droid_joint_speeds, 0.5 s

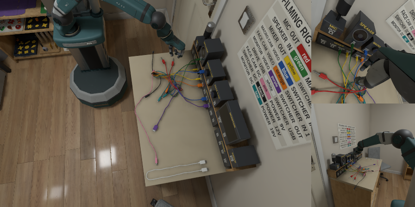R joints -59 37 71 35 -5, 405 603 179, 4 -2 -100, 45 89 0, 11, tips 15 29 124, 15 65 125, 7 43 74. Torso joints 506. Base. Camera 1000 362 996, -37 10 -92, 16 99 4

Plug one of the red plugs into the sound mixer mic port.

[0.00, 0.00, 0.00, 0.00, 0.00, 0.89, 0.000, 0.000, 0.000, 0.000, 0.000, 0.000, 0.000, 0.000, 0.000, 0.000, -0.172, 0.001, -0.019]
